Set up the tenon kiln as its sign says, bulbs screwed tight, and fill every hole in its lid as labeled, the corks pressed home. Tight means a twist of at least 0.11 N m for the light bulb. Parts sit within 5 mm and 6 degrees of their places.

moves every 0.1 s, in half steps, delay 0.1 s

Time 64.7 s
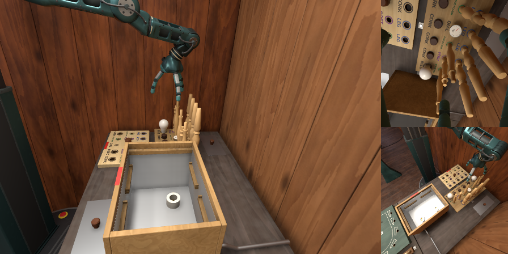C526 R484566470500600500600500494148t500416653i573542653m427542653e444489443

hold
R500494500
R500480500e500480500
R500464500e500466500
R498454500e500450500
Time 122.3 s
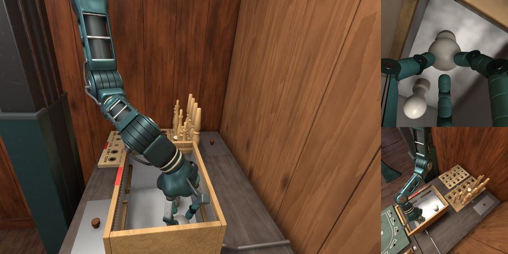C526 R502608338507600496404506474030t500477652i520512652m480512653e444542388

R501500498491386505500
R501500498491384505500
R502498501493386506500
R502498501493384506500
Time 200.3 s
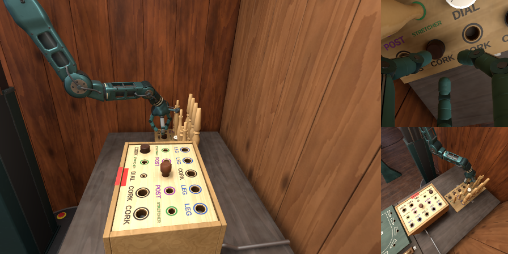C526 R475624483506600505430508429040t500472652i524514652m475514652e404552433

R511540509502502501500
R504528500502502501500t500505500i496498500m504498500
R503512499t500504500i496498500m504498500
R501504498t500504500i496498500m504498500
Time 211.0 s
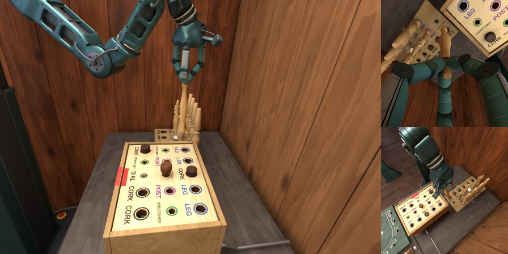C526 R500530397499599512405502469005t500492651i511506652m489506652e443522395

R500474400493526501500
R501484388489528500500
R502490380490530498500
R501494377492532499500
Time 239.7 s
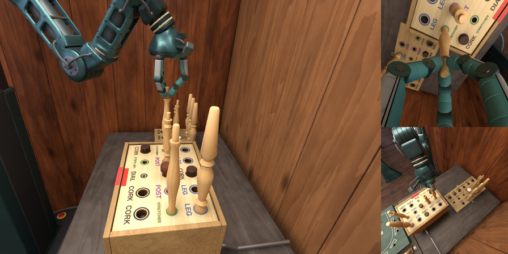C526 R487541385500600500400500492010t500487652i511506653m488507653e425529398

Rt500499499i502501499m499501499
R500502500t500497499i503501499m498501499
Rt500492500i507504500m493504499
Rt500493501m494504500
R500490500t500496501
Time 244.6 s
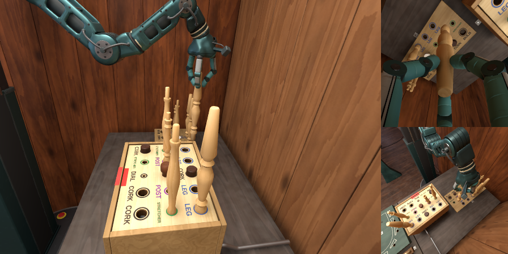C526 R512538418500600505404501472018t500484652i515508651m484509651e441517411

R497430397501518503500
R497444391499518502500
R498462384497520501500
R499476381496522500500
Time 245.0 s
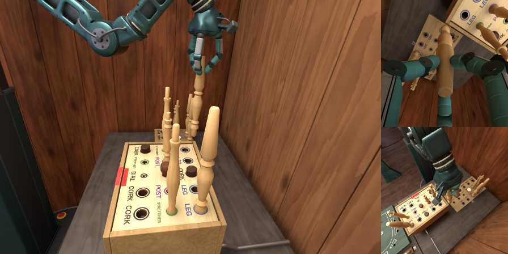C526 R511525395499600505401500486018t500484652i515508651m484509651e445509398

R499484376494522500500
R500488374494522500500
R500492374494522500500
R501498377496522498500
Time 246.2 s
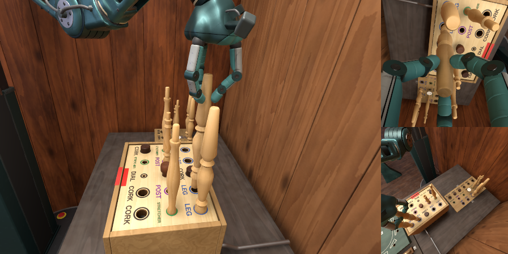C526 R510529342500600500402500518018t500484652i515508651m484509651e441499376

hold
hold
hold
hold
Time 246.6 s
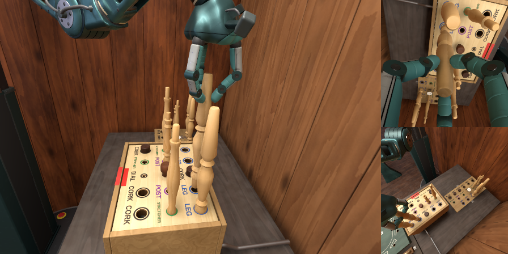C526 R510529343500600500402500518018t500484652i515508651m484509651e441499376

R499498502t500518490m522486486
Rm522486486
Rm522486486
Rm522486486
R502500501m522486486
R503508503m522486486
R503514503m522486486
R501518503m522486486
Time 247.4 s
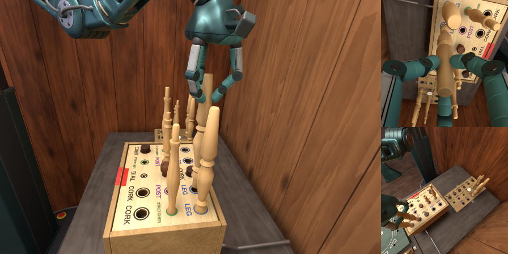C526 R511530343500600500402500518018t500484652i515508651m484509651e441500376

R499522502i479488487m522486486
R500528500m522486486
R500530500m522486486
R500530500m522486486
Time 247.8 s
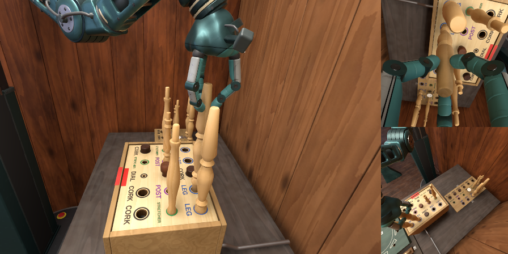C526 R511535343500600500402500518018t500484652i515508651m484509651e440502377

R500526500t500512494i486492492m515490492
R498516499t500503499i496498499m504498499
R498506499t500499500i501500500m499500500
Rt500499500i501501500m499501500
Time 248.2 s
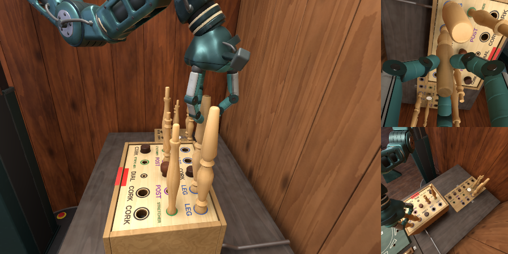C526 R511540343500600500402500518020t500483652i515509652m483510652e439504377

R499502502t500498499i501501499m499501499
Rt500498499i502501499m498501499
Rt500493500i505503500m495503500
Ri505503501m495503501
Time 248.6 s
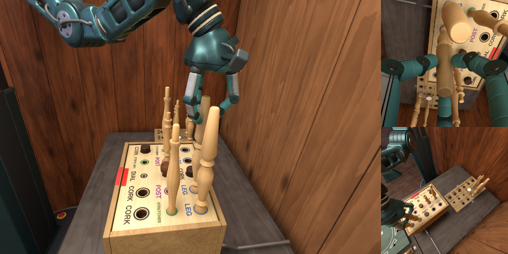C526 R511540343500600500402500518025t500480651i517510651m481511651e439504378

R500494500t500495501m497502501
R500484500i502501501
R500468500
R500452500i501501500
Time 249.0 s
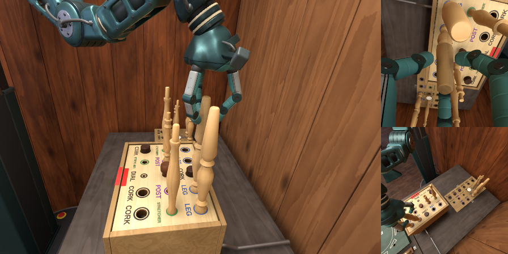C526 R511538343500600500402500518035t500474652i522513652m477513652e440503377

R499444502
R499444502
R498454516499498502500
R496464535499496502500
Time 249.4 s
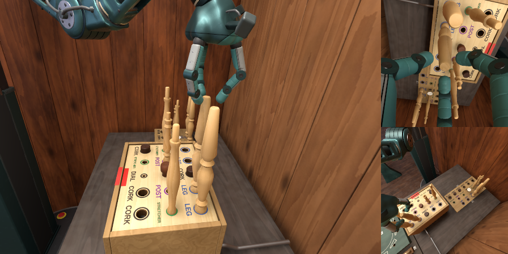C526 R511526344500600500402500518036t500474652i523513652m477513652e442498377

R496486563500490500500
R494506588500486500500
R497522607501482503500
R501532615501478503500
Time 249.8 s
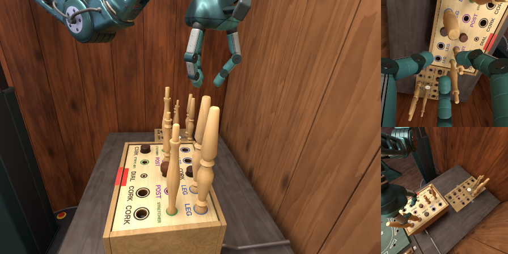C526 R510524359500600499400500510036t500474652i523513652m477513652e443505385

R500538617500476500500
R500540617500476500500
R501540615502478501500
R501542615502478501500
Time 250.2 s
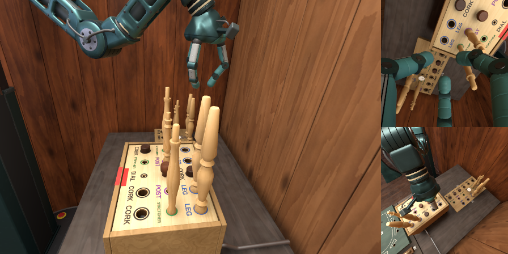C526 R510533384500600499400500492036t500474652i523513652m477513652e441515399

R501542615502478501500
R502542617502476501500
R502540617500476500500
R501540615500478500500
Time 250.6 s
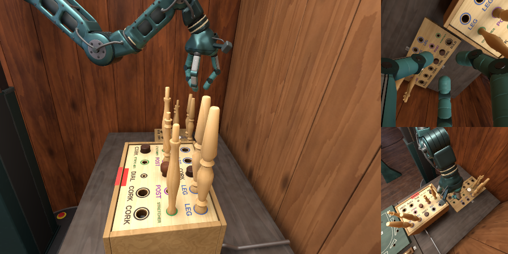C526 R510542410499600499403499475036t500474652i523513652m477513652e438520412

R501540615503478499500
R501542615503478499500
R501542615500478500500
R500542617500476500500
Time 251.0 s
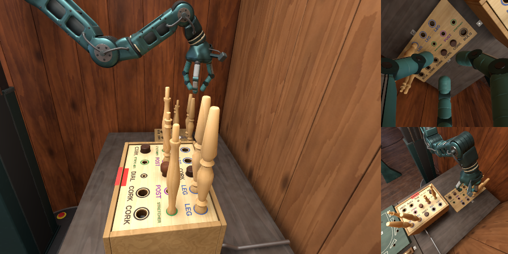C526 R510551435500600500409500459036t500474652i523513652m477513652e435522423

R502540617503476499500
R502540616503478499500
R502542607500480500500
R501542593501482498500
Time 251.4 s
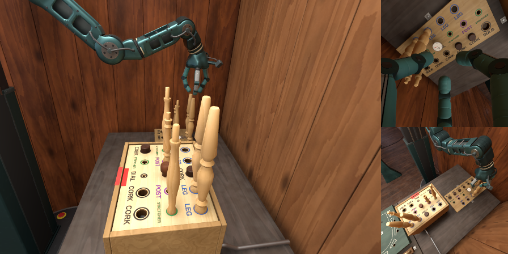C526 R510560461499600500417499444036t500474652i523513652m477513652e435519434

R501544567503486499500
R500546537503492499500
R500550515
R500552504
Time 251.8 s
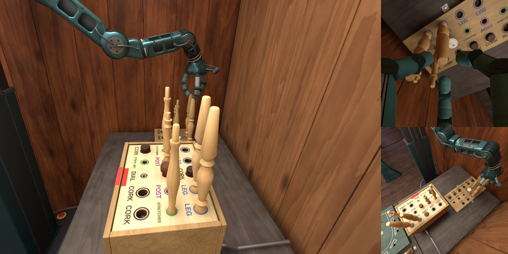C526 R510570473500600500423500437036t500474652i523513652m477513652e436518438

R500550500t500505500i496498500m504498500
R501546498
R501534498t500505500i496498500m504498500
R500520500t500505500i496498500m504498500
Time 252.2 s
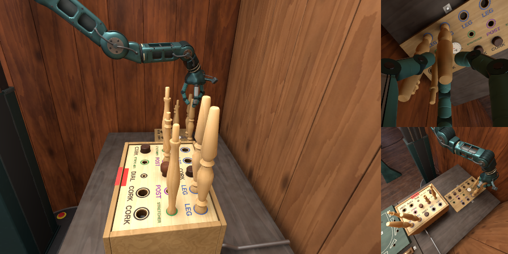C526 R510580473500600500423500437028t500478652i520511652m480511652e436518438

R500508500t500505500i496498500m504498500
Rt500505500i496498500m504498500
Rt500501500i499500500m502499500
Rt500507496i490494495m510495495
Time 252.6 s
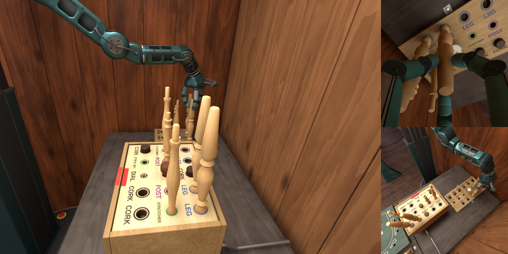C526 R510582473500600500423500437021t500483653i517510653m483510653e436518438

Rt500514492i482489489m518489489
R500490500t500519489i476486484m524486484
R500472500t500518491m523487485
R499458497t500517491
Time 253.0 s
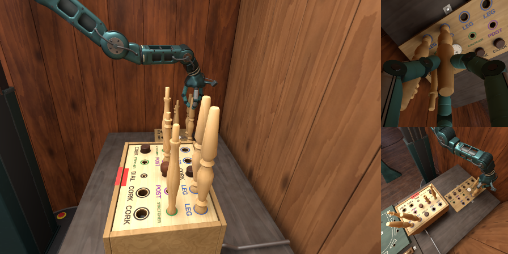C526 R511580473500600500423500437018t500485651i515509652m485509652e435518438

R499452493i477487486
R499448476500504500500
R497444454500510500500
R497440429499514502500
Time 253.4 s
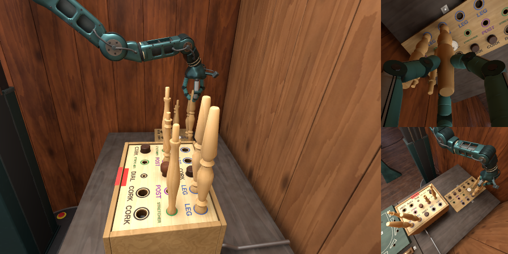C526 R510568468500600501420501439017t500485651i515509652m485509652e434520436

R496434410499518502500
R495430401502520501500
R495430396502520501500
R493432396501520503500
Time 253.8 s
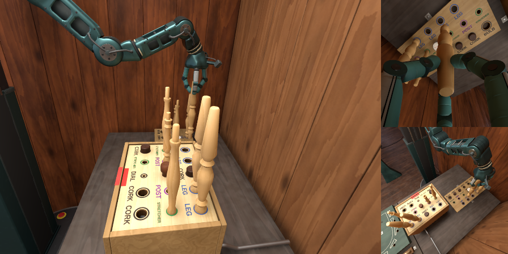C526 R509554448500600502413501451017t500485651i515509652m485509652e434523427

R495432396501520503500
R495432396501520503500
R496430394501522503500
R496430394501522503500
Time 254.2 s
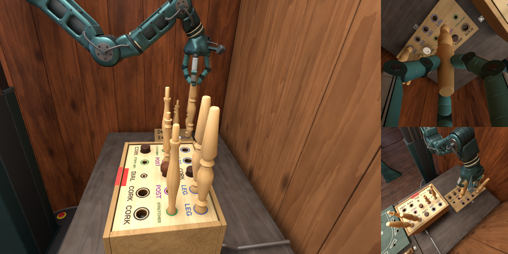C526 R508539425500600503406501466017t500485651i515509652m485509652e438520416

R496432394501520503500
R495440392501520503500
R496450388499522502500
R497466386497524501500
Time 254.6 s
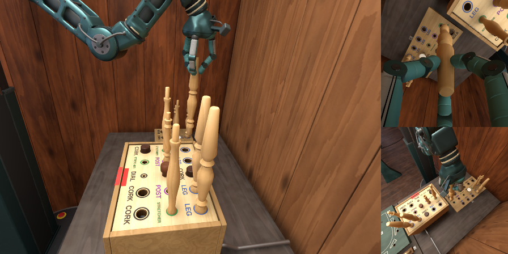C526 R507526401499600504402500481017t500485651i515509652m485509652e443513403

R497482382496524500500
R497498391494522500500
R499508407494518498500
R498516436496512498500
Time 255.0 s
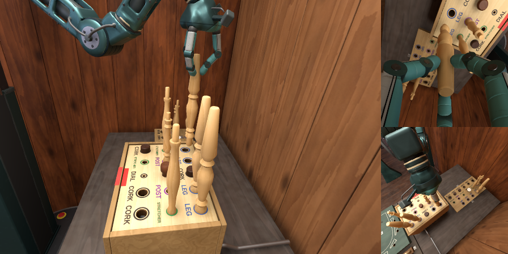C526 R506525378500600501400500497017t500485651i515509652m485509652e442510392

R499522465496508498500
R501518487
R501508498
hold
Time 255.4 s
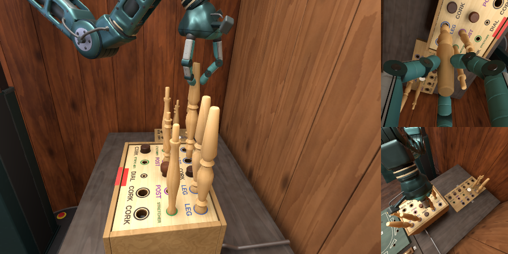C526 R506528373500600500400500501017t500485651i515509652m485509652e440512391

hold
R498500499
R496506498
R496512498
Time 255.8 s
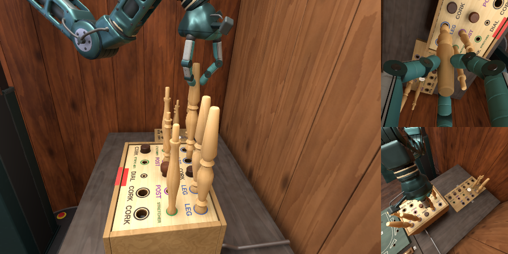C526 R506529373500600500400500501017t500485651i515509652m485509652e440512391

R497518501
R499520502
R500526500
R500530500
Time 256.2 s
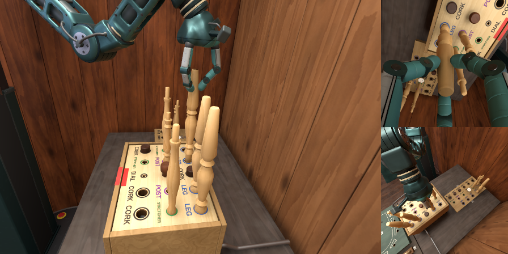C526 R506534373500600500400500501017t500485651i515509652m485509652e438515391

R500530500
R500528500t500512494i482490490m518490490
R500518500t500504498i494497497m506497497
R500508500t500499500i501500500m499500500
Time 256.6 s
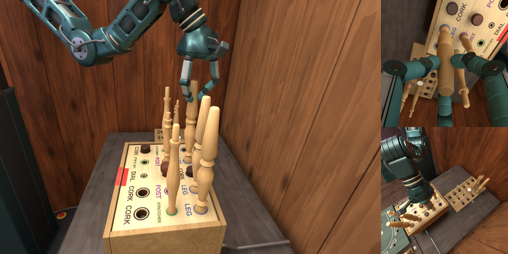C526 R506539373500600500400500501018t500484652i516509652m484509652e436517392

R500502500500500500500t500499500
Rt500498500i501501500m499501500
Rt500498500i502501500m498501500
Rt500494500i505503500m495503500
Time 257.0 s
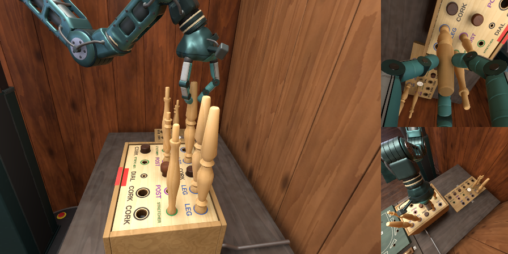C526 R506540373500600500400500501023t500481652i518510652m482510652e436517392

R500500500t500493500i505503500m495503500
hold
hold
R499486502
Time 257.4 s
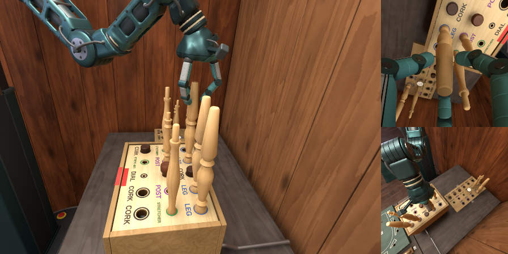C526 R506540373500600500400500501035t500475652i523513652m478513652e436518392

R500470500
R500454500
R500446500t500499500
R500446504
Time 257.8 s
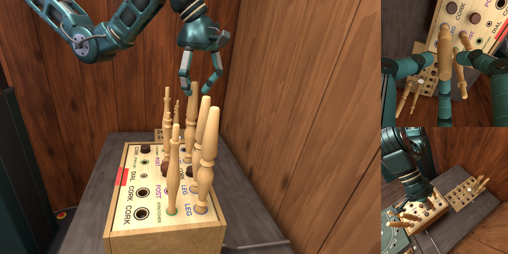C526 R506531373500600500400500501036t500474652i523513652m477513652e439514391

R498450510
R497462529499496502500
R497476555499492502500
R497496581499486502500
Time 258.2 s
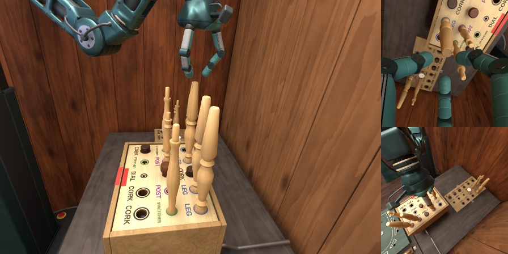C526 R505522379500600500400500498036t500474652i523513652m477513652e442510394

R498516601500484500500
R501532613500482500500
R502542616500480500500
R503546614502478501500
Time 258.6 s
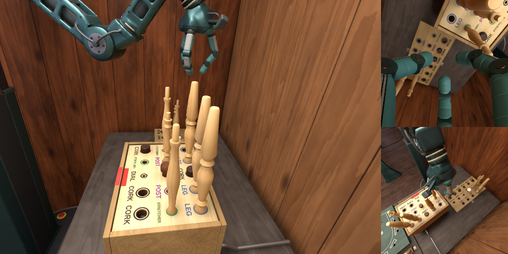C526 R505528402500600499401500484036t500474652i523513652m477513652e441516406

R504546612502478501500
R502546611500478500500
R502546611500480500500
R503546614503480499500
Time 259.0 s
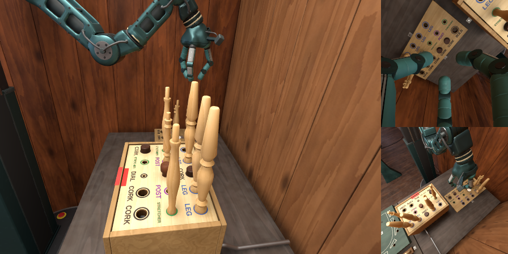C526 R506538427499600499405499469036t500474652i523513652m477513652e437521419

R503546614503480499500
R502544611500480500500
R502544611500480500500
R504546612503482499500
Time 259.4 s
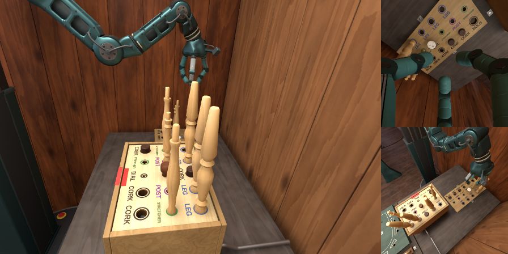C526 R507548451499600499411499454036t500474652i523513652m477513652e435522430

R504546612503482499500
R504546612501482498500
R503544609501482498500
R502546600503484499500
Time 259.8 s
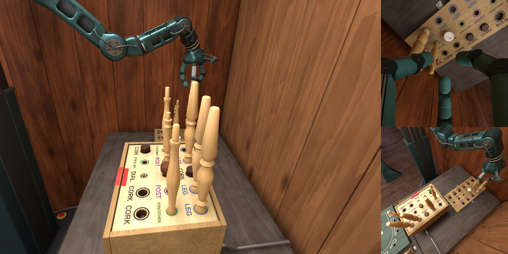C526 R507559476499600499418499443036t500474652i523513652m477513652e435518441

R504546586503486499500
R502548559501490498500
R501548529501494498500
R501550509
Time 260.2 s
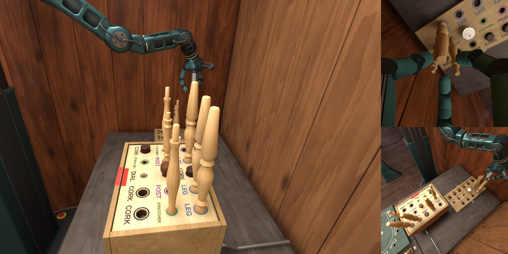C526 R507569489499600499423499436036t500474652i523513652m477513652e436513447

R502548501i499499500m501499500
R501548498t500503500i496498500m504498500
R503544499
R502532501t500503500i496498500m504498500
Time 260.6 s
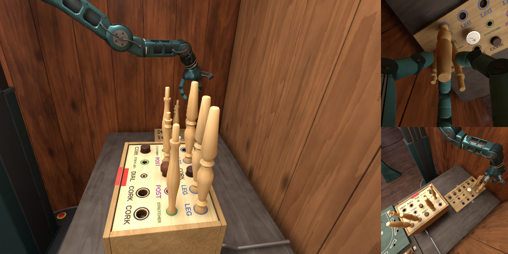C526 R507580490500600500423500436031t500476652i520512652m480512652e436512448

R500516500t500503501i496498500m504498500
R500506500t500503501i496498500m504498500
Rt500504500i496498500m504498500
Rt500505500i496498500m504498500
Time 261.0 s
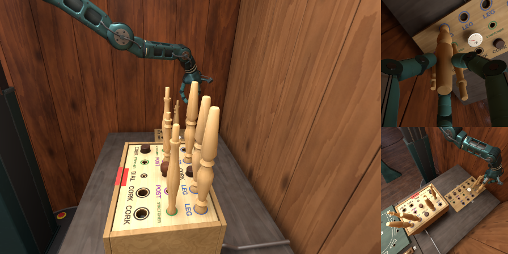C526 R508582490500600500423500436022t500479653i516509653m484509652e437511448

Rt500501500i499500500m501500500
Rt500506497i492495496m508495496
R500488500t500513493i483490489m517490489
R500470500t500519490i476486484m524486484
R500456496
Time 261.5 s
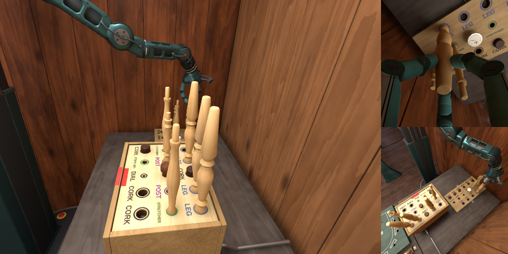C526 R508580490500600500423500436018t500481652i515508652m486508652e436512448

R498450488500502500500m522487486
R498446467500506500500
R498444443500510500500
R497444419501514503500
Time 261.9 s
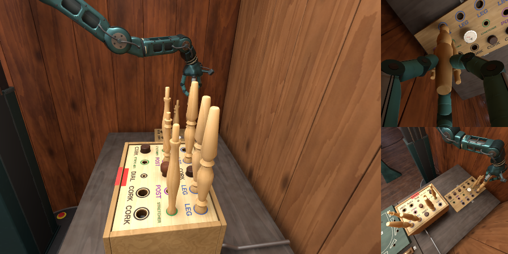C526 R507569485500600500421500438018t500482652i514508652m486508651e434517443

R495442401499516502500
R495442392499516502500
R495442390499518502500
R495440390499518502500
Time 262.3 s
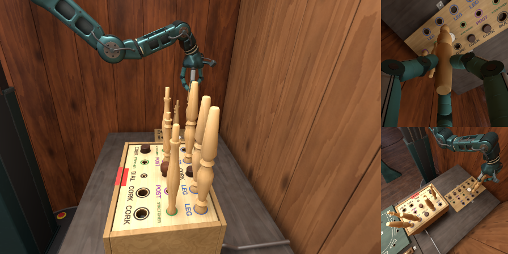C526 R506557463500600501414500448018t500482652i514508652m486508651e433523433

R495442392499518502500
R496442393500518500500
R497440391500518500500
R496440388499516502500
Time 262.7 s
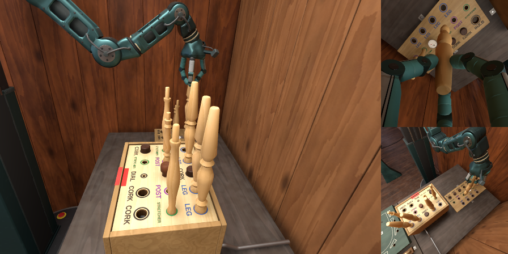C526 R505544440500600501408501461017t500482652i514508652m486508651e435523423

R495442390499516502500
R495442392501518503500
R497442391501520503500
R495452390499520502500
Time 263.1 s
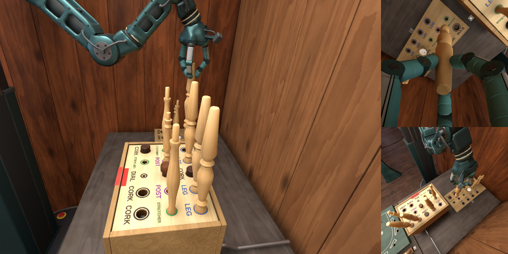C526 R504531416499600502404500473017t500482652i514508652m486508651e440518411

R495462390498520499500
R495478401498520499500
R497498417497518501500
R499514445496512500500
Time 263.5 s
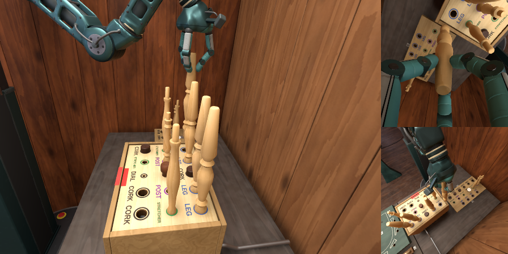C526 R503525393500600502401500488017t500482652i514508652m486508651e441514399

R501522472
R499516491498502499500
R501506498
R500500500
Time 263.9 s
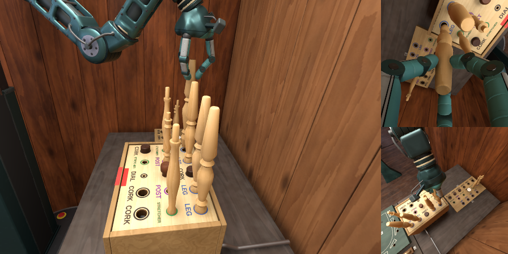C526 R503528387500600500400500492017t500482652i514508652m486508651e439516398

hold
hold
R500506500
R502512501
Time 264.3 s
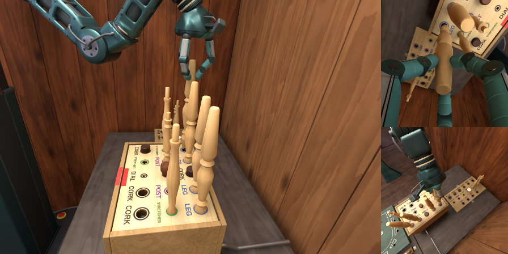C526 R503528387500600500400500492017t500482652i514508652m486508651e439516398

R502518501
R502520501
R500524500
R499528502
